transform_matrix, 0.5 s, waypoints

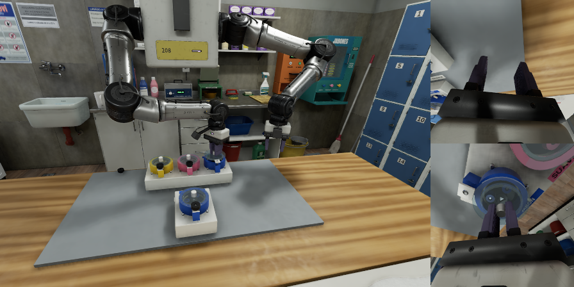R 270 113 126, 0 0 -100, -78 -62 0, 14. L 315 349 150, 0 0 -100, 42 91 0, 50. Base. Camera 1000 -37 504, -89 18 -42, 19 98 2
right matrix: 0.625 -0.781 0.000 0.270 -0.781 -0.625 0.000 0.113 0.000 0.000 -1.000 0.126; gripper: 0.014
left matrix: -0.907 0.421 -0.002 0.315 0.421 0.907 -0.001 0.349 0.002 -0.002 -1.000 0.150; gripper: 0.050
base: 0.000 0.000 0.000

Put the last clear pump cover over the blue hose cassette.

right matrix: 0.625 -0.781 -0.001 0.270 -0.781 -0.625 0.000 0.113 0.000 0.000 -1.000 0.112; gripper: 0.000
left matrix: -0.907 0.421 -0.002 0.316 0.421 0.907 -0.001 0.348 0.002 -0.002 -1.000 0.150
